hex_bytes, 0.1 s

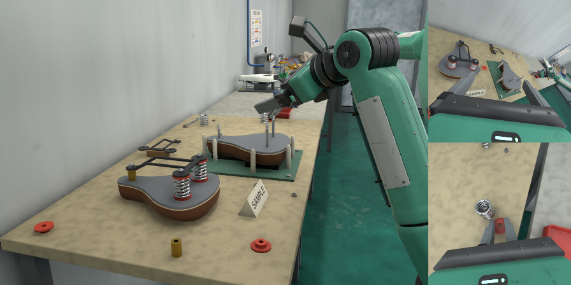R 239 393 1572, -64 77 -8, -13 0 99, 22. L 126 129 723, -47 39 79, 67 -42 61, 110. Base. Camera 414, -1 31 95, 100 3 0

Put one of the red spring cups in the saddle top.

8597FF79B800800800FFF800800800800800800000800800800
